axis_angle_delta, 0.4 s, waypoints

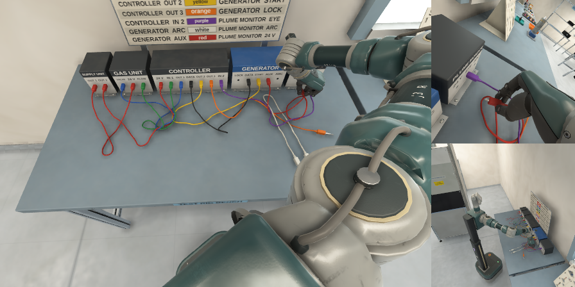R 334 -645 875, 6 -12 -99, -62 -78 6, 7, tips 14 32 125, 25 54 127, 7 54 126, -10 43 56, -22 42 51. Base. Head -37 60. Camera 104 -47 1439, 39 -30 -87, -61 -79 0

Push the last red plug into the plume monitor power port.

position: 4.3 -2.9 -0.5; rotation: 0.04 0.03 -1.00 9.5; gripper: 0.0; thumb: 0.3 1.9 -0.6; index: -0.3 -1.2 -0.4; middle: -0.1 -0.8 -0.4; ring: 0.0 0.0 0.0; little: 0.0 0.0 0.0
base: 0.0 0.0 0.0
head: 0.1 0.0
